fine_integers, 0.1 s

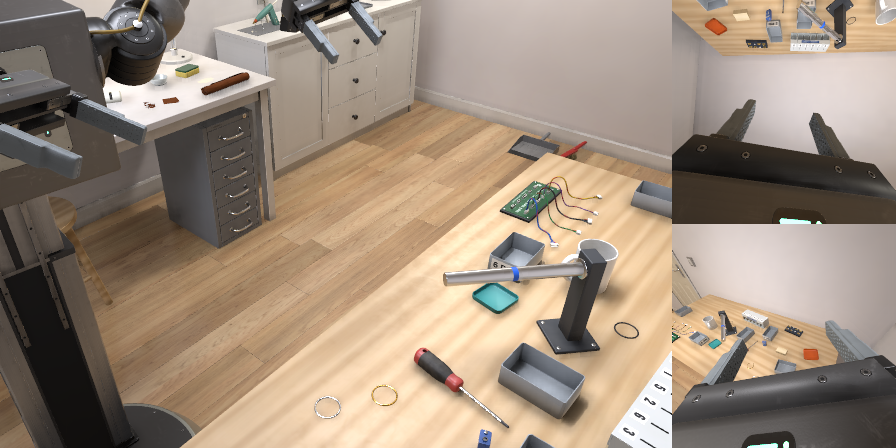R 501 35 559, 78 54 -32, 61 -77 19, 110. L 380 484 545, 84 1 -54, 9 98 16, 76. Camera 1022 -131 799, -62 56 -55, 67 74 0
50139,3463,55946,-21907,-9361,-16762,11000,37982,48353,54470,1970,21369,1225,7604

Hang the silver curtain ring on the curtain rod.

50251,3621,55897,-21921,-9372,-16749,11000,40819,50337,49877,2160,21637,831,7200
